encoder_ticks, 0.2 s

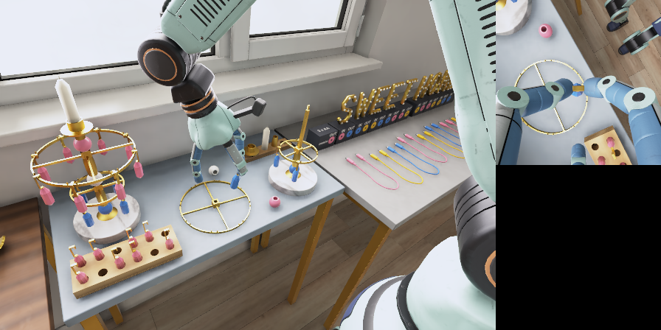R joints -28 21 108 -23 65 -76, 359 116 214, -15 -41 -90, -50 82 -29, 60, tips 0 -14 146, 12 7 146, -75 43 144. Torso joints 270. Base. Camera -16 363 574, 63 -46 -62, -54 -84 7
1728,2291,3278,1791,2792,1178,60,0,-14,146,12,7,146,-75,43,144,270,0,0,2048

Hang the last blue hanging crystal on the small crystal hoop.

1840,2275,3301,1843,2794,1258,58,0,-13,145,11,5,145,-75,44,144,270,0,0,2048
